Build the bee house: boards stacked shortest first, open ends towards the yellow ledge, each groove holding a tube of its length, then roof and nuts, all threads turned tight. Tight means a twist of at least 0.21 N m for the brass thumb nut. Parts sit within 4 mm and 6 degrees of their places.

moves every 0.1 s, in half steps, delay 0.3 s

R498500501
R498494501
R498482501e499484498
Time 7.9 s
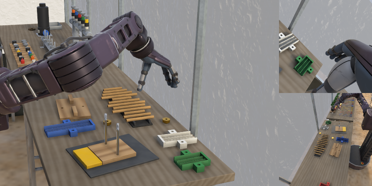C521 R516597533500600500588500547080t513490603i518589604m503590605r489590602l476588586e472561459

R497464504e500466500
R497450504e500454500
R496444502e500452500
R498444501e499452498
R498448501e499452498
R498454501e499454498
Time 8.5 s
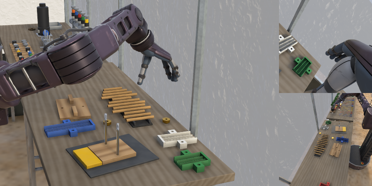C521 R516590533500600500588500547080t513490603i518589604m503590605r489590602l476588586e472553459

R498452501e499454498
R498452501e499454498
R498456501e499456498
R497468504e501462497
Re501476497
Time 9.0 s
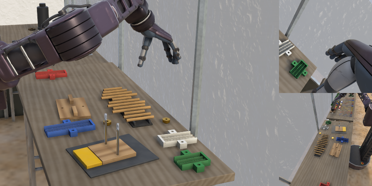C521 R517577533500600500588500547080t513490603i518589604m503590605r489590602l476588586e472541459

hold
R498500501
hold
hold
hold
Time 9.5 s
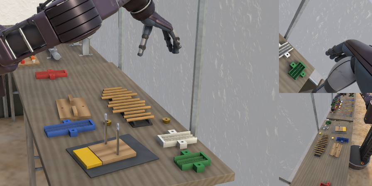C521 R516572533500600500588500547080t513490603i518589604m503590605r489590602l476588586e472536459

B500501503
B502504511
B504509524
B506514537
B507519548
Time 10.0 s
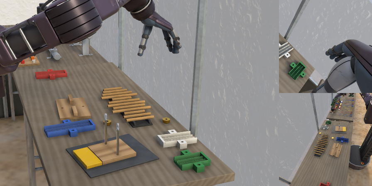C521 R516572535500600500588500548080t513490603i518589604m503590605r489590602l476588586e473536461

B508522557
B509525566
B510528574
B510530578
B510531579
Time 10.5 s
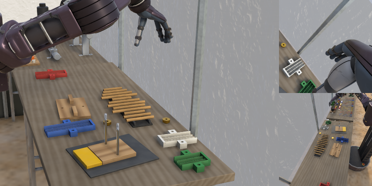C521 R511572571500600500577500563080t513490603i518589604m503590605r489590602l476588586e481536489

B510531579
B510530577
B510528573
B509525567
B508522559
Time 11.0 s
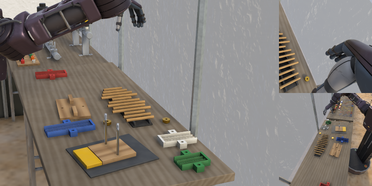C521 R489572623500600500556500583080t513490603i518589604m503590605r489590602l476588586e484536536

B507518549
B506514538
B504510525
B502505512
hold
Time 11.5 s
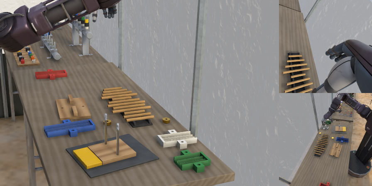C521 R465572654500600500538500592080t513490603i518589604m503590605r489590602l476588586e478536568

R498498496
hold
hold
hold
hold
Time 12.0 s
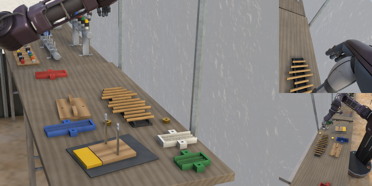C521 R463572657500600500537500593080t513490603i518589604m503590605r489590602l476588586e477536571

hold
hold
R497500499
R494504501501502506500
R490512502501506515500
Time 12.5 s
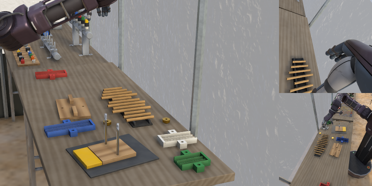C521 R463572657500600500536500593080t513490603i518589604m503590605r489590602l476588586e477536572

R486520502500510524500
R484528503500514533500
R479536503499520545500
R476540505499526554500
R474540506496532562500e516546497
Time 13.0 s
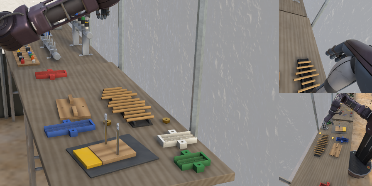C521 R460575658485599501541506591080t513490603i518589604m503590605r489590602l476588586e478538572

R476540505496538571500
R479542503493546579500
R486540504490554587500
R495538504484562594500e513560476
R511536504481570600500e511564468
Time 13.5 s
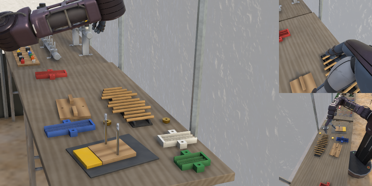C521 R453585659437577509555535576080t513490603i518589604m503590605r489590602l476588586e481549570

R528536502478578603500e508560461
R550538499473586608500e505554454
R572544493469592612500e501550446
R598550483465598614500
R618560469463604615500
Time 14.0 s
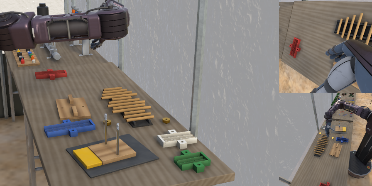C521 R457592661415514551535587535080t513490603i518589604m503590605r489590602l476588586e484563562

R639570448464610616500
R653580421466618615500
R662586393468622615500
R662586366472626610500
R660582338478632608500
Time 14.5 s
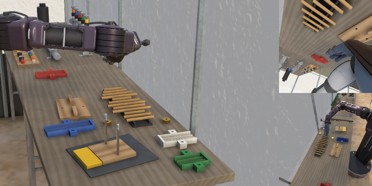C521 R490607653495486599456589510080t513490603i518589604m503590605r489590602l476588586e482570547

R653570313484636598500
R638552296493640588500
R618530290501642577500e482418475
R598510290507644567500e488402497
R577496298515648559500e489408510
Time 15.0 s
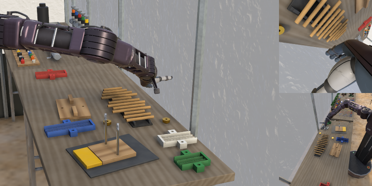C521 R531627611579538548439540569080t513490603i518589604m503590605r489590602l476588586e475566530

R557484316524648551500e491424518
R535478344532644540500e494438525
R517474368534640530500e498444534
R504472392536634521500e502452541
R497472413536628512500e504460547
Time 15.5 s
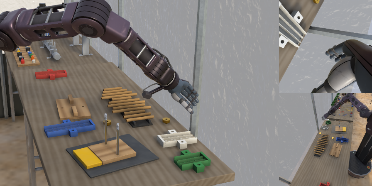C521 R549627561555576466536515592080t513490603i518589604m503590605r489590602l476588586e472546531

R493470433535622504500e507466552
R490470451532614498500e508472554
R488472466530606493500e509478556
R485476478528600489500e509484556
R484480490523592487500e508490554
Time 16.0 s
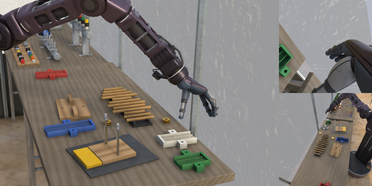C521 R547621540503592461599503515080t513490603i518589604m503590605r489590602l476588586e473535542

R484482499522586485500e508494554
R484486508520576486500e508498549
R484492512518570487500e506502546
R485494516514562487500e506504541
R485498516512556488500e506508537
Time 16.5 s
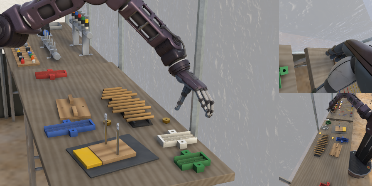C521 R544616538492598484581498442080t513490603i518589604m503590605r489590602l476588586e474531556

R486500518510546489500e506508532
R488502517509538491500e506508526
R489502514506530493500e506508522
R492500511505524496500e503508516
R493500508503516496500
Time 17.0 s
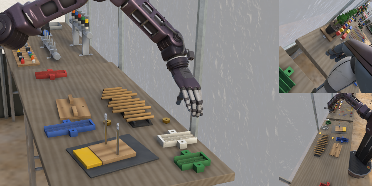C521 R541616542497600497548499412080t513490603i518589604m503590605r489590602l476588586e475532565

hold
hold
hold
hold
hold
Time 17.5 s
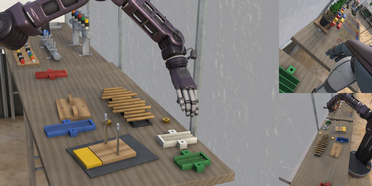C521 R540617543500600500537500407080t513490603i518589604m503590605r489590602l476588586e475533568

R496498500
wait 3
R496516502t500505501i500495501m500495500r500495500l500497502
R496536502
R498564501502502499500i500495501m500495500r500495500l500497502
R500584500t500506501i500497501m500499500r500497500l500497501
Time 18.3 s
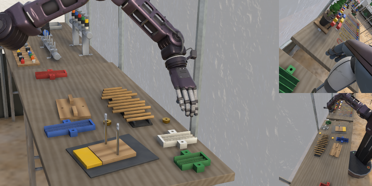C521 R540617543500600500537500407080t513491604i518588605m503589605r489589602l476587586e476533568

R498600501t500517502i500492502m500497501
R496606502t500506501i500497500m500498500
R496604502t500513501i500494501m500495500e523586487
R496594502t500491499i500504499m500500499l501499501e518582472
R497570499m500501500e510564464
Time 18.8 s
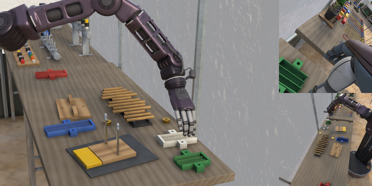C521 R540638544500600500536500407063t513505606i518578607m503583606r490583602l476583588e481547569

R496546497e504544471
R497522499i500502499l500501500
hold
hold
hold
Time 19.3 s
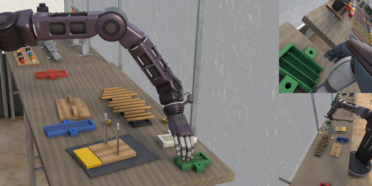C521 R540654543500600500536500407073t513497605i518582606m503583605r490583602l477582589e484561563

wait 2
Rt500499499i500501500r500499500
Rt500497499i501503500m501502500r500485499l500494502
Rt500495499i502505500m501505500r501460485l502473502
Rt500494499i502505499m502506500r502454464l505453484
Rm501505500r502468459l505459463
Rr501490471l502480461
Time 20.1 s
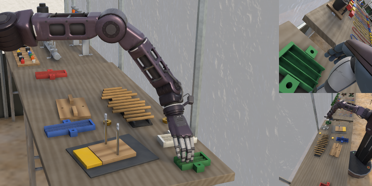C521 R540654544500600500536500407077t513495604i518585605m504584605r490574602l477578591e484561563

Rr501499489l500498477
Rr500500497l500502493
Rr500500496l500501497
R496500502e500506480
Re497508461
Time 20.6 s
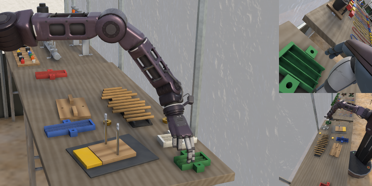C521 R540654544500600500536500407080t513490603i520589604m505590606r492534559l482533552e484561563

Re496512449
R497498499e495514452
Re494516454
Re492520455
Re492526455
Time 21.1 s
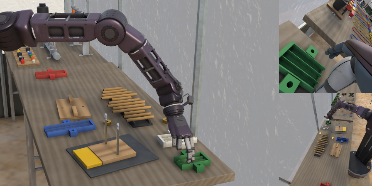C521 R540655544500600500536500407080t513489603i520589604m505590606r492534555l482533550e483563555

R497498499e491528458
Re495526465
Re496522473
Re498518481
Rt500501501i500499501m500499500
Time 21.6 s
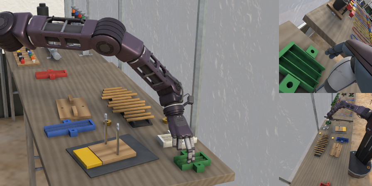C521 R540654544500600500536500407080t513489603i520589604m505590606r492534555l482533550e481568546

R496508500t500504501i500492501m500495500
R497526499t500506501i500492501
R496540497i500496500m500496500e488566484
R496542497i500502499m500496500
R498526501i500504498m500496500
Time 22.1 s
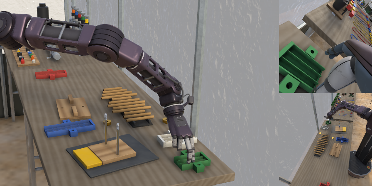C521 R540656544500600500536500407080t513491604i520583606m505587605r492534555l482533550e480575541

R496514502i500504498m500496500
R498502501t500501500i501504498m500495500
Rt500503499i501504498m500495500
Rt500504500i501508498m500495500
Rt500504500i500508498m500495500
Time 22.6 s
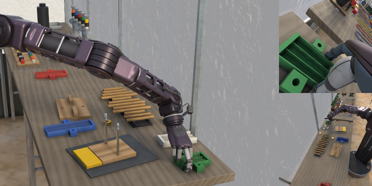C521 R540663543500600500536500407071t513496605i519579607m505581605r492534555l482533550e479582541

Rt500505500m500495500
Rm500495500
R498488501t500504500m500495500
R498470501t500504500m500498500
R498444501t500507500i500497501m500497499
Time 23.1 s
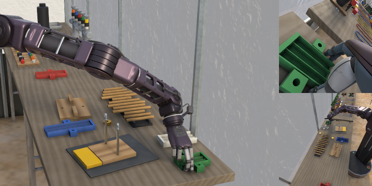C521 R540663543500600500536500407065t513502605i520587605m505573605r492534555l482533550e479582541

R496420502t500519499i500491502m500491498r500500498l500500498
R496400502t501529496i499485503m500485497l501500498
R496390502t501529495i499487502m500484496r500500497
R496386500t501527495i499490501m500479496l501500498
R497394499t501527495i500491500m500477495r500500498
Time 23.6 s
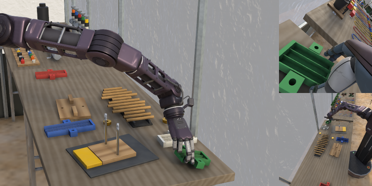C521 R540652543501600500536500407057t513507605i520581607m505573605r492534554l482533549e481563545

R497412499i500492500r500500498l500500498
R498436501t500528494r500500498l500500498
R498462501
Rr500500498l500500498
hold
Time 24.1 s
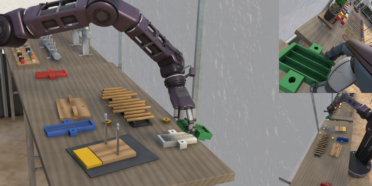C521 R540628543501600501536500407052t514509605i519574607m505573606r492534551l482533546e478542549

hold
Rt499528494r500501498l500501499
B501501500
B506508501
R496498502 B514521502
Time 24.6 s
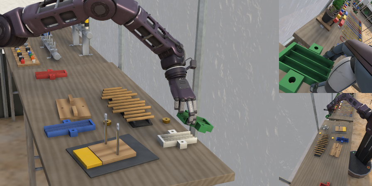C521 R540625543500600500536500407052t514509605i519574607m505573605r492534549l482534544e477541549

B522534503
Ri500494500r500501500l500501499 B528544504
B530546505
B528543505
B522534504
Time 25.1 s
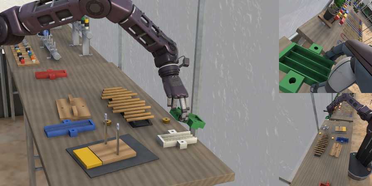C521 R531624557500600501537500407052t513508605i519574607m505573605r492535547l482535543e469540562

Rr499501499 B514522502
hold
hold
hold
hold
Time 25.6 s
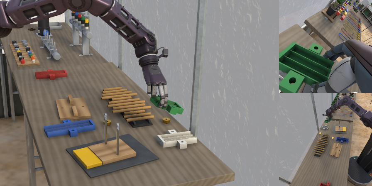C521 R521624574500600500538500407052t513508605i520574607m505573605r491536547l482535543e458541578

hold
hold
hold
hold
hold
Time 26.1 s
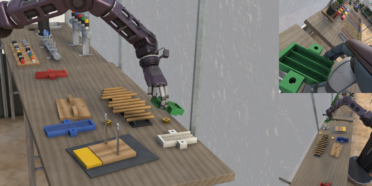C521 R521624573500600500538500407052t513509605i520574607m505573605r491536547l481535543e458541578

hold
R482498495500498500500
R463498487500496500500
R435498475500494500500
R414496468500494500500
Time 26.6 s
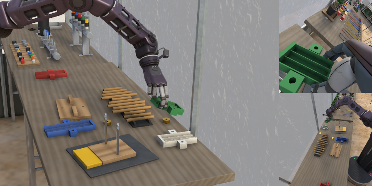C521 R521625573500600500538500408052t513509605i520574607m505573605r491536547l481535543e458540577

R400496461500492500500
R395498459500492500500
R392500458498490501500
R393500460498492501500
R397500460499492503500
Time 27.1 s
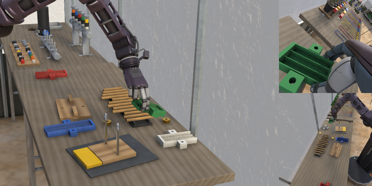C521 R501624565501600501544500410052t513509605i520574607m505573605r491536547l481535543e451526577

R408504464501492502500e468482451
R433514476e478504435
R461522487e492520440
R484518494498498501500e503520468
Re503510488
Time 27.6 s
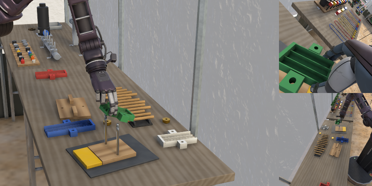C521 R478625556500600501550500413052t513509605i520574607m505573605r491536547l481535543e443519569

R499500503498500501500
hold
hold
hold
hold
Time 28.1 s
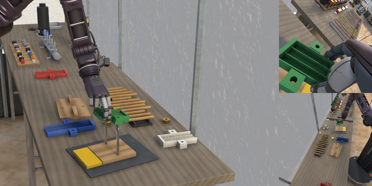C521 R477628555500600500551500414052t513509605i520574607m505573606r491536547l481535543e443521565

hold
R499502503
hold
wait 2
R496500502502500495500
R496500502504498489500e490508469
